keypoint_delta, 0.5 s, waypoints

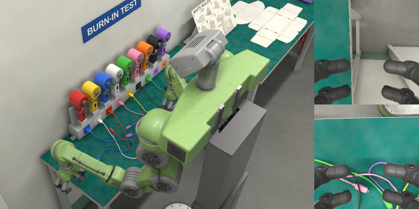R 125 1451 1341, 2 100 -2, -61 -1 -79, 38, tips 18 -27 131, 18 27 131, -18 27 130, -18 -27 130. L -335 1421 839, 0 100 0, -61 0 -79, 38, tips 18 27 131, 18 -27 131, -18 -27 130, -18 27 130. Base. Camera 1531, 2 73 68, 100 -3 0

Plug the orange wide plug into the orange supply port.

R507500503503499500503500500t500500500i500500499m500500500r500500500 L500500500497500496502500503t501501500i500500500m500500500r500500500 B500500500
